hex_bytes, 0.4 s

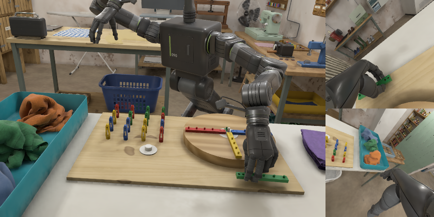R -245 237 1234, 0 100 0, -62 0 -78, 96, tips 15 -12 123, 21 106 124, 4 106 125, -13 107 122, -28 104 102. L 259 465 596, 0 100 0, 2 0 100, 13, tips 15 -31 124, 24 -58 126, 7 -59 126, -10 -40 63, -21 -39 57. Base. Camera 510, 2 42 91, 100 -4 0

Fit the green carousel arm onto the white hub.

7FD7FC7FF800800800000800800800800800800800800800800800800800800800820A9C5F77FE7F83F2FE77FF80B8108008008007F98107FE8018007DE7FB8037EC800800800
